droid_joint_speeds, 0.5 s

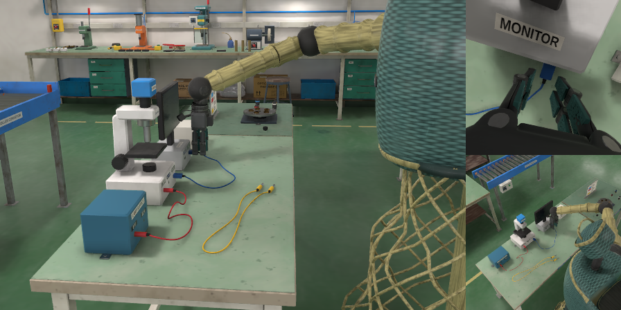R joints 81 50 79 88 -98 -71 32, 809 -344 56, 4 -2 -100, 13 -99 3, 40. Torso joints 754. Base. Camera 265 1351 598, 23 -92 -31, -97 -23 -1

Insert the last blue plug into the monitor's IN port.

[0.04, 0.04, 0.00, 0.39, -0.36, 0.11, 0.45, 0.65, 0.000, 0.000, 0.000, -0.002]
